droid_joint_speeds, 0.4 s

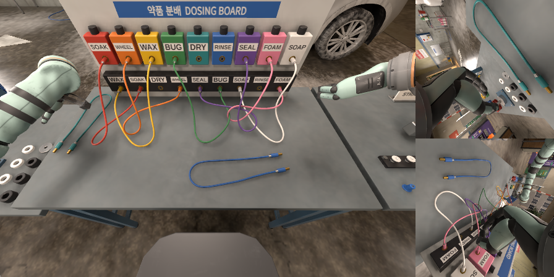R joints 80 108 -65 120 137 -44 -92, 494 -309 1076, 80 -1 -60, -19 94 -27, 0, tips 15 31 90, 15 47 91, 6 37 62. L joints 53 65 -31 86 81 -145 73, 509 525 959, -54 59 -59, -83 -49 27, 25, tips 12 -11 104, 15 -48 92, 3 -49 105. Torso joints 215. Base. Head 0 45. Camera 156 0 1327, 58 0 -81, 0 -100 0

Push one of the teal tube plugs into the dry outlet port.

[0.00, 0.00, 0.00, 0.00, 0.00, 0.00, 0.00, 1.00, 0.000, 0.000, 0.000, 0.000, 0.000, 0.000, 0.000, 0.000, 0.000, 0.27, -0.34, -0.07, -0.98, 0.12, -0.38, 0.66, 0.70, 0.000, 0.000, 0.000, 0.000, 0.000, 0.000, 0.000, 0.000, 0.000, 0.000, 0.000, 0.000, 0.000, 0.00, 0.00]
